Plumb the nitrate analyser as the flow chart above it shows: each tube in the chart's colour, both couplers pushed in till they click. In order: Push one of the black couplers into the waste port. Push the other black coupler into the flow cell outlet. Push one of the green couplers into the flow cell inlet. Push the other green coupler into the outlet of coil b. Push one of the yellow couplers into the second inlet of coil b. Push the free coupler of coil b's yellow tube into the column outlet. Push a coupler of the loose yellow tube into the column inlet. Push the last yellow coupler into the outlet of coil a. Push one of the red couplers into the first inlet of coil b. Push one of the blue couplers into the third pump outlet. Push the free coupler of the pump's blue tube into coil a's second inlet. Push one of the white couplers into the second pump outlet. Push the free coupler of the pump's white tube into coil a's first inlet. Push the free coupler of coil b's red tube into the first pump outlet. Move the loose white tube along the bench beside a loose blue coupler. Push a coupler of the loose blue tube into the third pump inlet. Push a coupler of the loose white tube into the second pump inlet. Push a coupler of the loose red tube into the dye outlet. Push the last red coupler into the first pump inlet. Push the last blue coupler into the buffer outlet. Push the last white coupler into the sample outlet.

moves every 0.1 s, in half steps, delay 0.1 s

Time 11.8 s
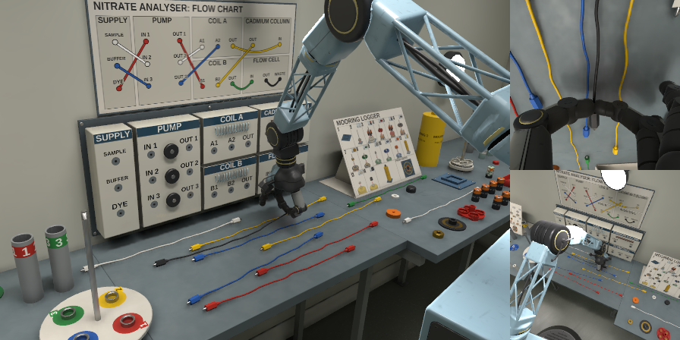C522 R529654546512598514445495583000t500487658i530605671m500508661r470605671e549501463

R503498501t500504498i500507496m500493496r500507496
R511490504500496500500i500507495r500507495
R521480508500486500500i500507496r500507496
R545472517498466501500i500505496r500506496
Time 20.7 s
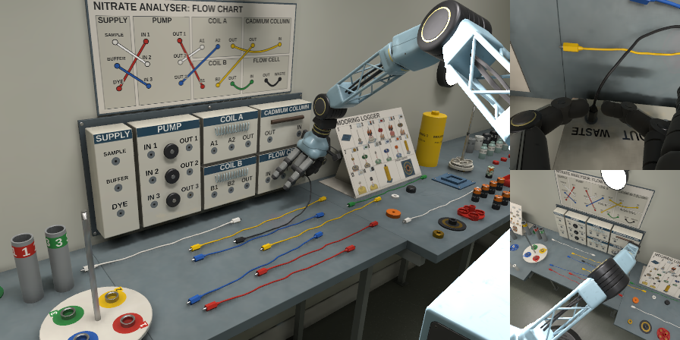C522 R546642594481595523424500435018t500479658i530623658m500520660r470624658e607514492

Rm500499500
Rm500499500
R499496498
R500482496501498502500
R505468487500496500500
R518454472499490498500
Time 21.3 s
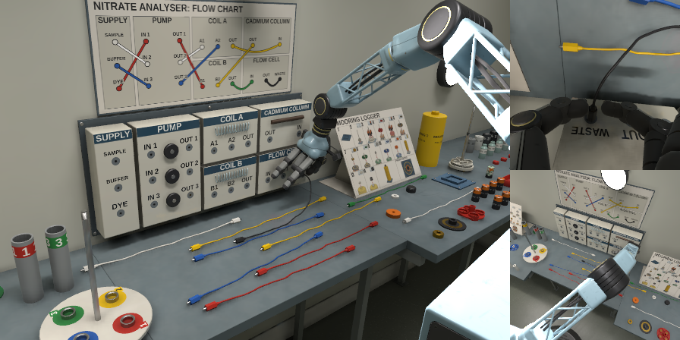C522 R546639593480595523425500434016t500479657i530625656m500519660r470625657e609511491

R510456451498482496500
R485474430497470493500
R455498417495460489500
R436510415495454489500
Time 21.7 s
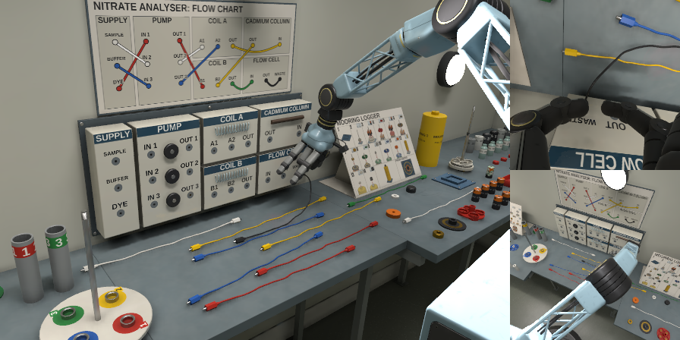C522 R546633582480596519436502423016t500479657i530625656m500519660r470625657e611502487

R435512418495450489500
R438512418493446490500
R434514418494444492500
R432516419493444494500
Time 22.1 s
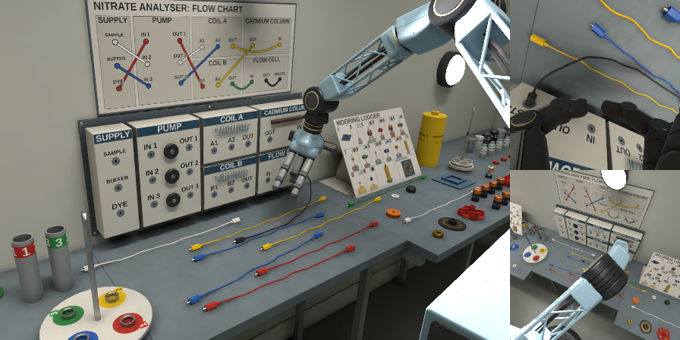C522 R533635565483598509468503405016t500479657i530625656m500519660r470625657e607502486

R432514419493444494500
R431516422492444497500
R430518420492446497500
R432518419493448499500
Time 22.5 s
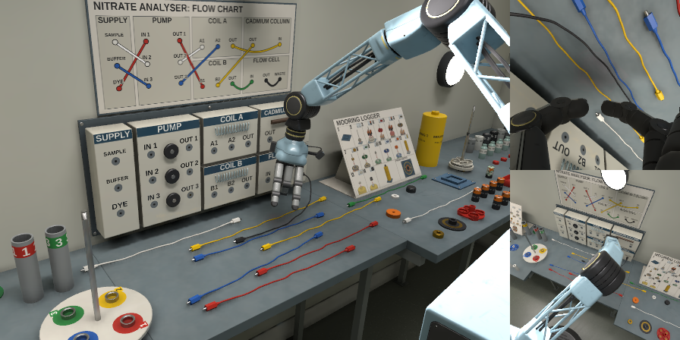C522 R520639548484599498508499400016t500479657i530625656m500519660r470625657e603506488

R430518420494452501500
R433522423492460502500
R435526426495470503500
R442530432496484502500
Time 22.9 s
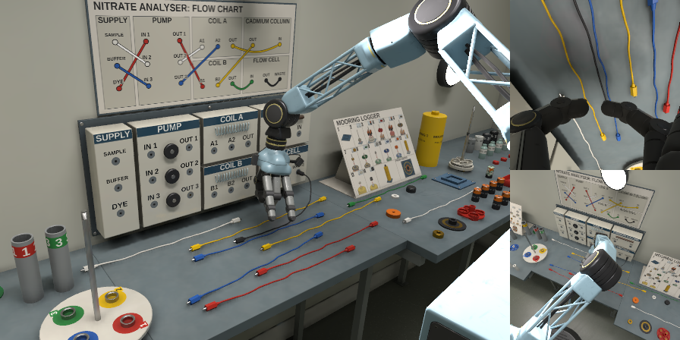C522 R506643531487598489539495408016t500479657i530625656m500519660r470625657e596510489

R452530443498494501500
R470528463
R485520483
R496510495
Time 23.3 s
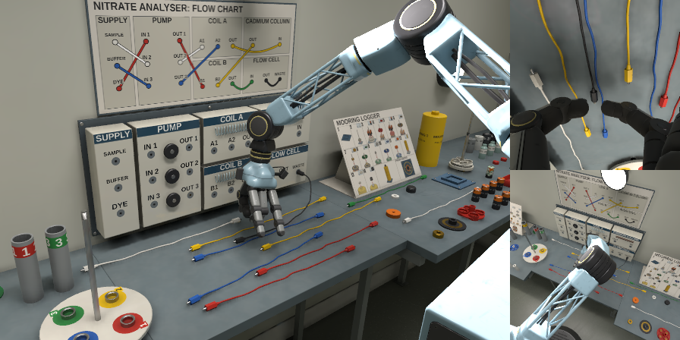C522 R497649521487598487544494410016t500479657i530625656m500519660r470625657e590512489

hold
R500500500
hold
R500502500
R498510501
